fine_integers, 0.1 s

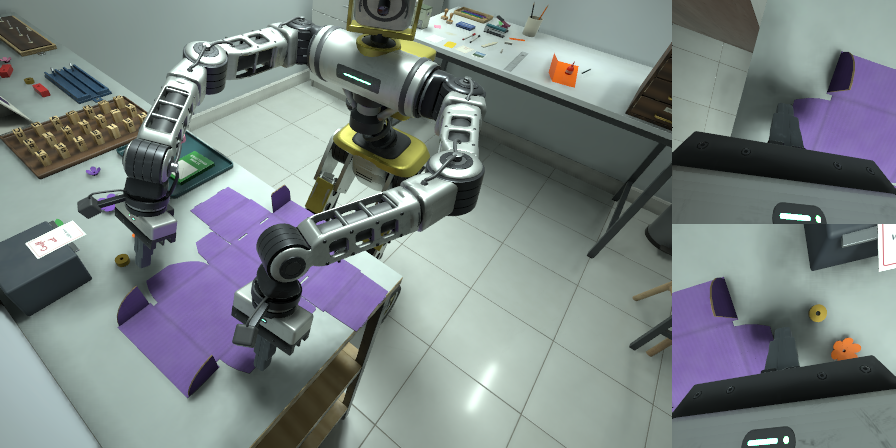R 658 -87 36, 32 -5 -95, -5 -100 4, 0. L 659 221 37, 32 5 -95, 5 -100 -4, 0. Base. Camera 820 420 618, -59 -36 -72, -59 80 9
65798,-8708,3610,30559,-699,4995,0,65856,22148,3741,-30530,-710,-4987,0,0,0,0

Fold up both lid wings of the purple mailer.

65663,-8117,2115,30574,-760,4801,0,65832,22551,2145,-30573,-576,-4860,26,-2,15,2
